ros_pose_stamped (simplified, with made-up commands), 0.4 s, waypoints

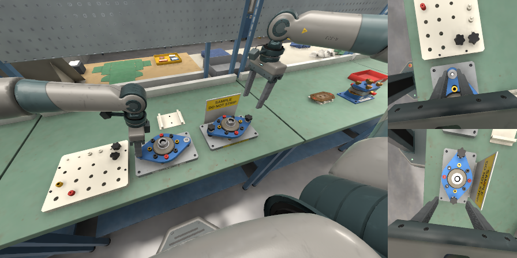R 500 -431 193, 0 0 -100, 100 0 0, 84. L 493 98 56, 0 25 -97, 100 0 0, 28. Base. Camera 130 -28 530, 63 -22 -74, -33 -95 0
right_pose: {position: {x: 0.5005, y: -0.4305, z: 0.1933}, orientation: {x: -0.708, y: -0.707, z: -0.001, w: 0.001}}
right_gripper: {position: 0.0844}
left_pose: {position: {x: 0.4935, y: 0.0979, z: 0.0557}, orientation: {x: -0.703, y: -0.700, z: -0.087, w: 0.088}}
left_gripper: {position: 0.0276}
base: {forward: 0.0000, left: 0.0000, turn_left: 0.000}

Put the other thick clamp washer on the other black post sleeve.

right_pose: {position: {x: 0.5005, y: -0.4298, z: 0.1934}, orientation: {x: -0.708, y: -0.706, z: -0.001, w: 0.000}}
left_pose: {position: {x: 0.4936, y: 0.0972, z: 0.0524}, orientation: {x: -0.703, y: -0.699, z: -0.090, w: 0.092}}
left_gripper: {position: 0.0176}
